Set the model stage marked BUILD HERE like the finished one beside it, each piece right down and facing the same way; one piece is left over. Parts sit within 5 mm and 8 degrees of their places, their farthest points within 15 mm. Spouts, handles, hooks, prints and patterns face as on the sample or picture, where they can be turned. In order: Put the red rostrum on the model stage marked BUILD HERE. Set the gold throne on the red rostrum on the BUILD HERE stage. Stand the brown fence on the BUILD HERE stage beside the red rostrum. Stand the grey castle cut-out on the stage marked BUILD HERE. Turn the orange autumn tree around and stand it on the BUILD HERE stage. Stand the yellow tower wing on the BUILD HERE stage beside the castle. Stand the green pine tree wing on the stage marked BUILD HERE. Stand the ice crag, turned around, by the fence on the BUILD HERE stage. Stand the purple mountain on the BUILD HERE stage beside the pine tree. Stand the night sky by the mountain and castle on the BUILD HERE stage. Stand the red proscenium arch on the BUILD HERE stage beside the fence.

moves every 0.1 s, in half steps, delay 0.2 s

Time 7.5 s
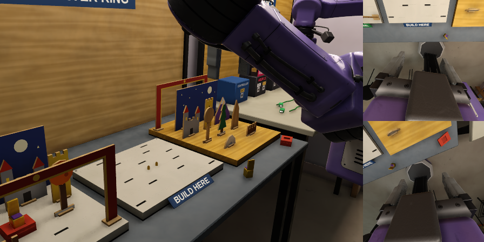C519 R592548493500600500577500564094e675489504 L530534431500600500577500564094e511494351

hold
R500494500 L500494500
R500482500e500482500 L500482500e500482500
R500464500e500464500 L500464500e500464500
R500448500e500450500 L501448498e500450500
R501440498e501446498 L501440498e502446501
R500442500e501448498 L500442500e502446501
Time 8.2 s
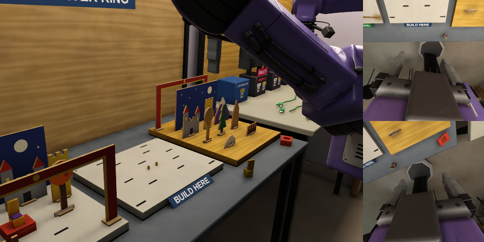C519 R592542493500600500577500564094e675483504 L530528432500600500577500564094e511489351

R500448500e501450498 L500448500e502448501
R500452500e500452500 L500452500e500452500
R500454500e500452500 L500454500e500452500
R500462500e500454503 L500462500e497456500
R500476500e499468504 L500476500e497468500
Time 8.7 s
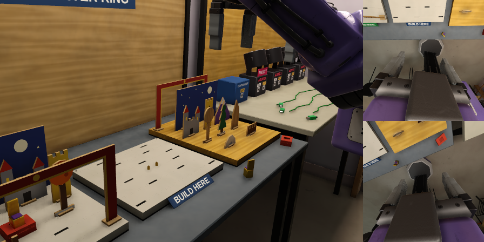C519 R592529493500600500577500564094e675471503 L530516431500600500577500564094e511477351

Re500484503
R500498500
hold
hold
hold
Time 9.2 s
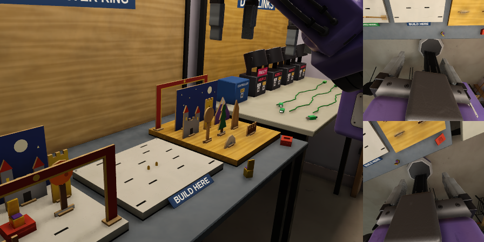C519 R592526493500600500577500564094e675467504 L530513432500600500577500564094e511473351

B500500501
B500500508
B500500520
B500500534
R497500498 L498500496 B500500545
B500500555
